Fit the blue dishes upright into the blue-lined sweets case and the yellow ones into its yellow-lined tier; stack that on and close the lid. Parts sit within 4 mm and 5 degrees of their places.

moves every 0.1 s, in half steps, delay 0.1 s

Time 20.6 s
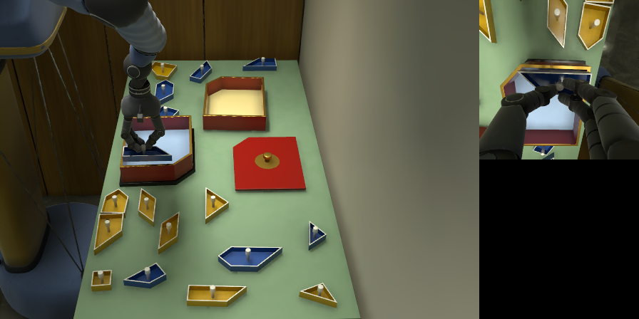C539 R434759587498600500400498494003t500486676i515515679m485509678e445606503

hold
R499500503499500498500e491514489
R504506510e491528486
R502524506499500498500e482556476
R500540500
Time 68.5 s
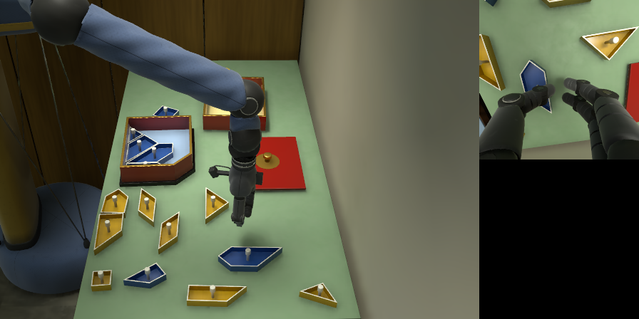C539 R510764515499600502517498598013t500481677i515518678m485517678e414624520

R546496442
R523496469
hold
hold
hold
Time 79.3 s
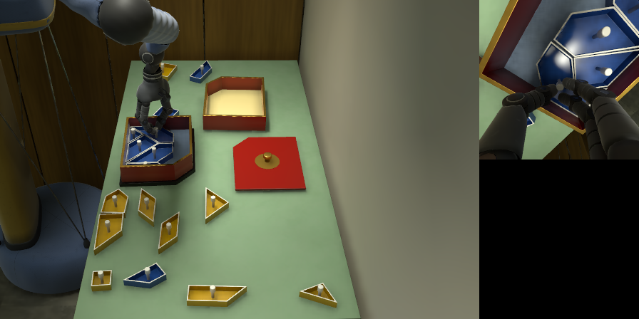C539 R435775633497600496421495439003t500486677i515515679m485509677e440635543

Rt500498500i500502500m500503500
Rt500496500i500503500m500504500
Rt500496500i500504500m500505500
Rm500505500
Ri500500499
Rm500503501
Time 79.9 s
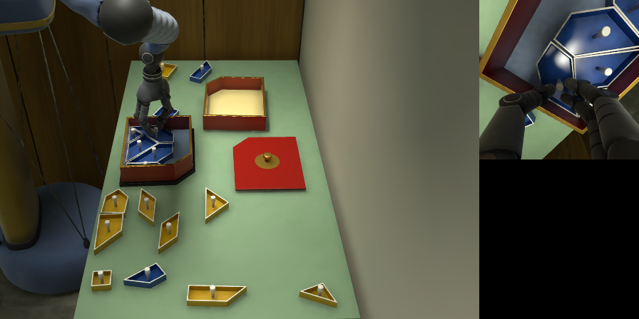C539 R435775633497600496421495439013t500482677i515519679m485514677e440635543

Rt500500499i500498499
hold
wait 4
R498488501
R498476504
R498448515
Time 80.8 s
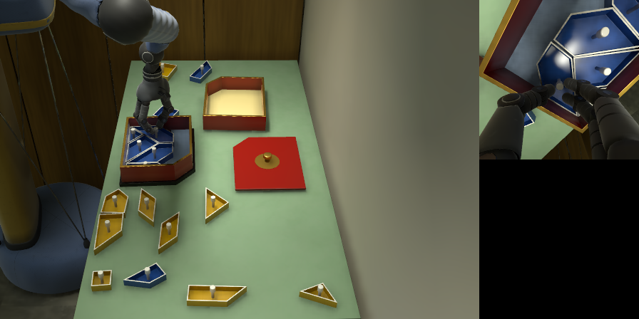C539 R435773633497600496421495439014t500481676i515518678m485517678e439635542

R498430534
R497448578502496499500e549486554
R498482620503494498500e582504599
R500500642502494496500e595520627
R498502639503494498500e579524625
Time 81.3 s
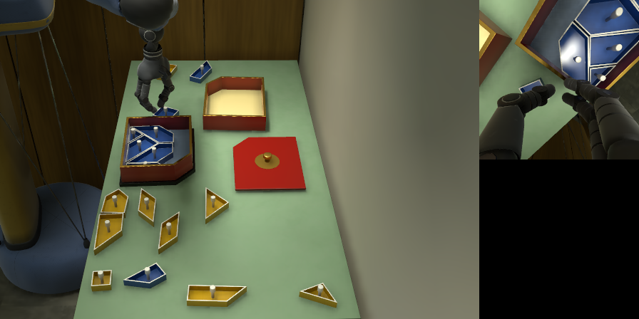C539 R435763652499600498423498436014t500481676i515518678m485517678e450631554

R494502613503494498500e558518603
R494498580503496498500
R495498541
hold
R498498501
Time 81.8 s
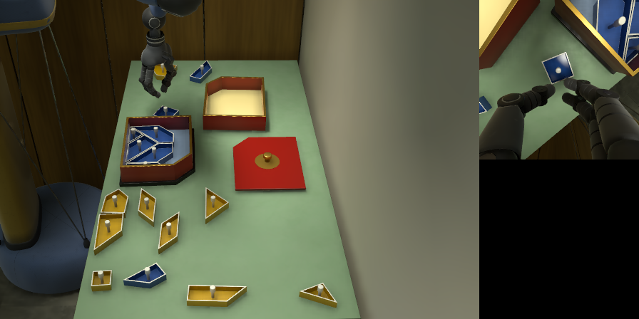C539 R435764674500600499425500434014t500481676i515518678m485517678e465635580

hold
R499498503
R505506497
R511518491
R514538489
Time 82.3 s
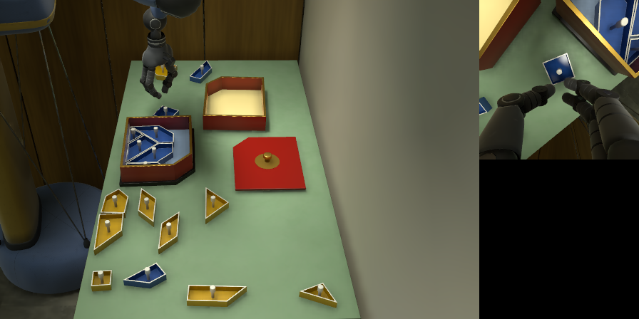C539 R436765673500600500425500434014t500481676i515518678m485517678e465636580

R514554489
R507556493
R502544499e493526493
R498528501e495516496
R497514502e496508493
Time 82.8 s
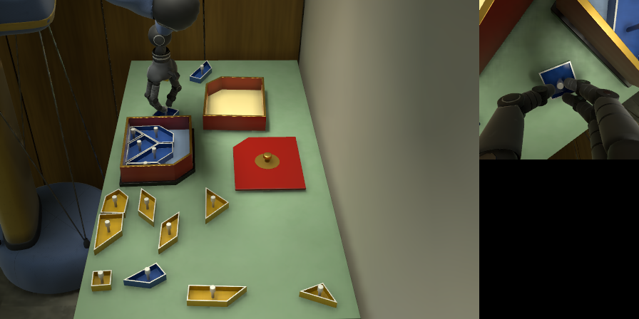C539 R439778671500600500425499434014t500481676i515518678m485517678e462643578

hold
hold
R498498501
hold
Rt500504500i500495500m500496500
Rm500495500
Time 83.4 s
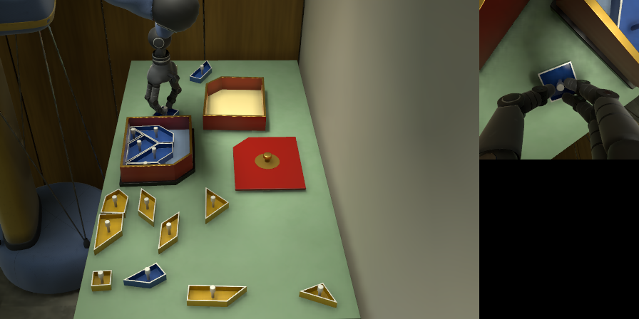C539 R439780671500600500425500434013t500481676i515518678m485517678e462645578

Rt500504500i500498500m500495500
Ri500501500m500495500
Rt500499500m500495500
Rt500501500i500497499m500499500
Rt500503499i500495499m500499499
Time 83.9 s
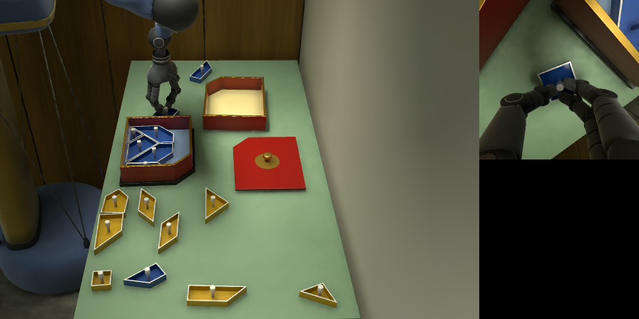C539 R439780671500600500425500434006t500484677i515516679m485509678e462644578

hold
Rt500503499
Rt500503499
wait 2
R498494501t500503499m500499500
R498486501
R497460502i500495498
R496434500t500503499
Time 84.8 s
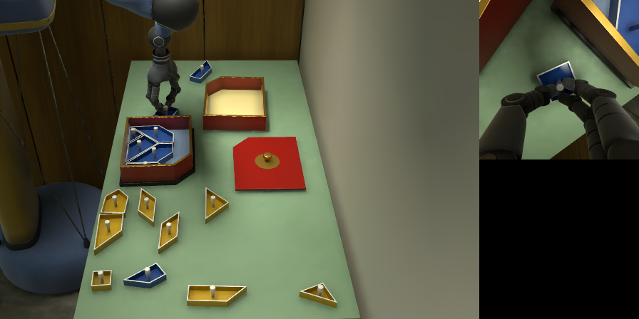C539 R439778671500600500425500434003t500486676i515515679m485508677e462644578

R498418501
R498418501e501444487
R498434504
R499454503
R497476502
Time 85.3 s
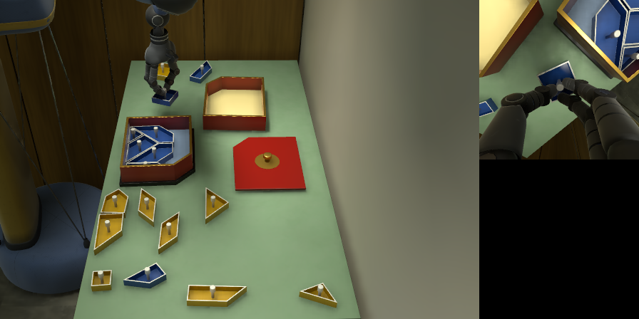C539 R439759671500600500425500434003t500486676i515515679m485508677e463632575

hold
hold
hold
hold
hold
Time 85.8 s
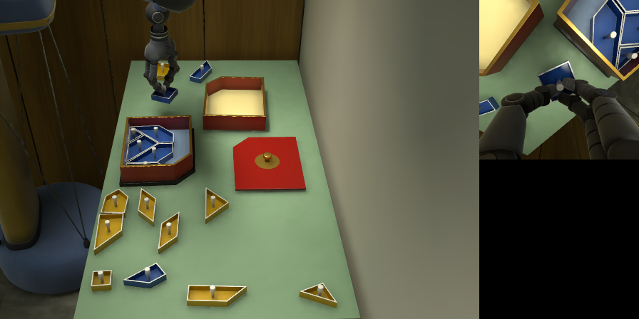C539 R439758671500600500425500434003t500486676i515515679m485508677e463630575

hold
hold
hold
R500498478500504500500
R507498451500508500500
R511496417500510500500
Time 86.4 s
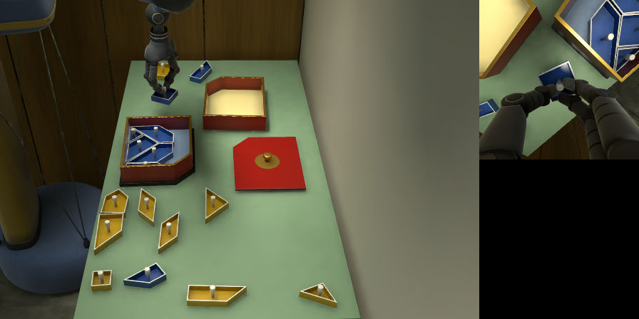C539 R439758668500600500424500435003t500486676i515515679m485508677e462630573

R516496395498514501500e426486384
R520496386499516503500e414478379
R521496385499516503500
R521496387497514502500
R520498386497516502500
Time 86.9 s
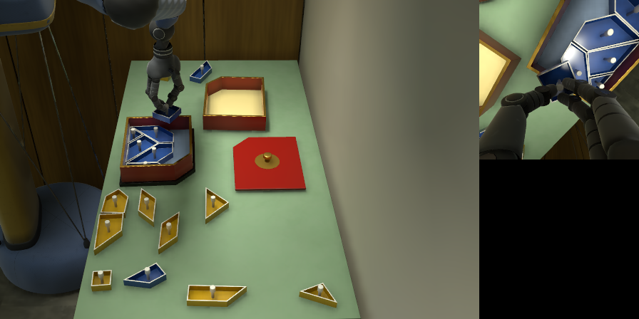C539 R445758639498600500416498446003t500486676i515515679m485508677e443627545

R520498386497516502500e404488412
R520496383497516502500e404486419
R520496383497516502500e406492430
R518498387497514502500e411494438
R514498410497512499500e431498459
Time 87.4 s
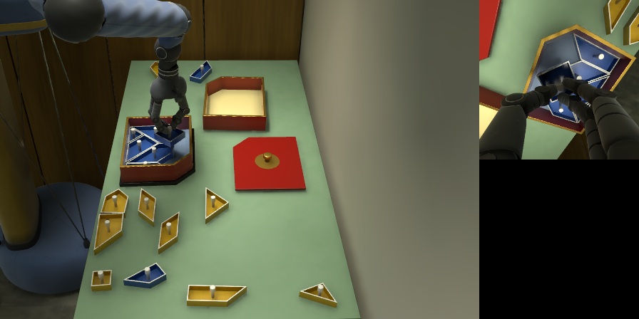C539 R451758607495600499409495458003t500486676i515515679m485508677e418624523

R512496440497508499500e453498471
R505496471e476498484
hold
hold
hold
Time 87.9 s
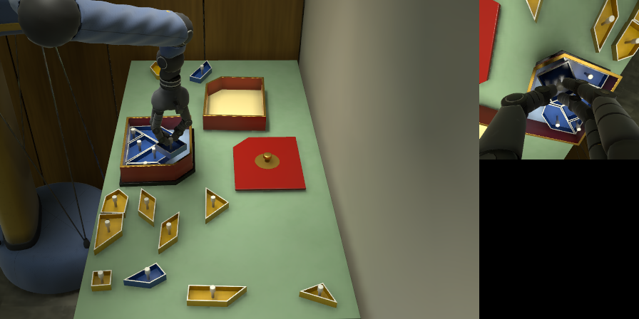C539 R453758596495600498407494463003t500486676i515515679m485508677e407623516

R499506503501502497500
R499518503502502496500
R500532500
R502538499
R504532500
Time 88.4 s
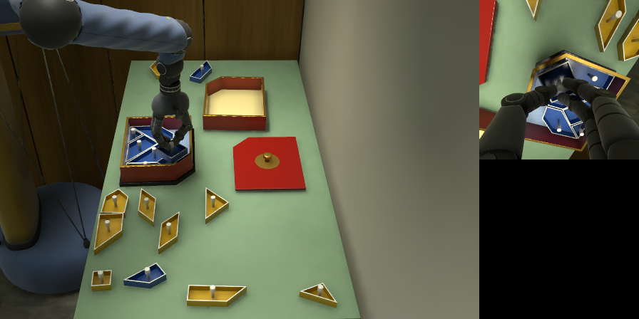C539 R454763596496600499407496463003t500486676i515515679m485508677e407624516

R503522501
R499510498
hold
hold
hold
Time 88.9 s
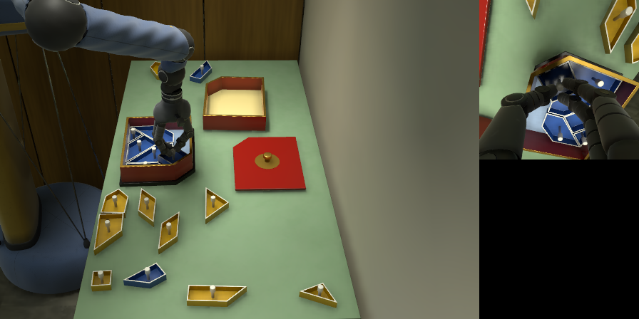C539 R454768595496600499407496463003t500486676i515515679m485508677e409626517

hold
hold
R499496503
hold
hold
hold
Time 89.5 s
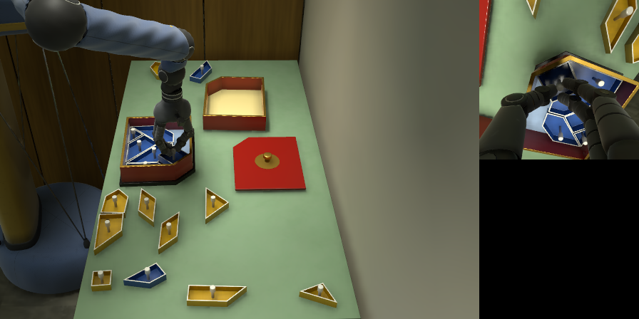C539 R455768595496600499407496463003t500486676i515515679m485508677e409626517

R497496502501498497500
R496500500
R497504499501500497500
R498510501
R498518501
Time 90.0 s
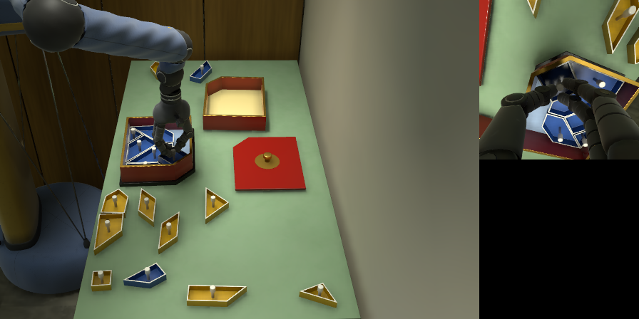C539 R455769595498600500407498463003t500486676i515515679m485508677e408626517

R497522502
R497518502
R496510500
R496504500
R497500502
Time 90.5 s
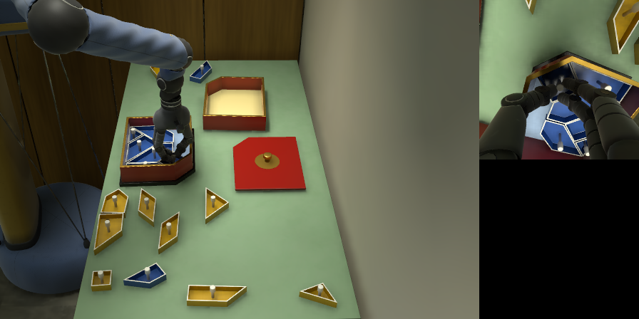C539 R454774595498600499407498463003t500486676i515515679m485508677e410628518

R498498501
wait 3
Rt500501500i500497499
Rt500501500i500499500
Rt500499500i500502500m500502500
Rt500497500i500503500m500503500
R497498502t500496500i500504500m500505500
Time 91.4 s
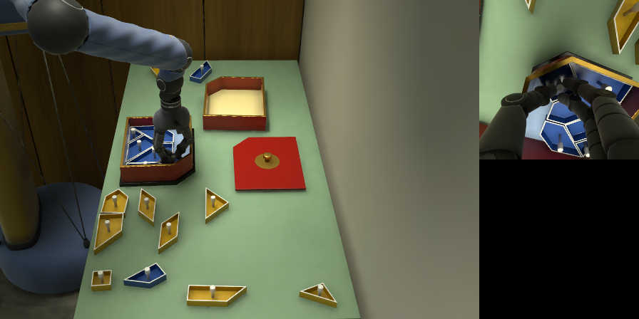C539 R454774595498600500407498463004t500485677i515516679m485508677e410628518

hold
Ri500500499m500506501
hold
hold
Rm500502500
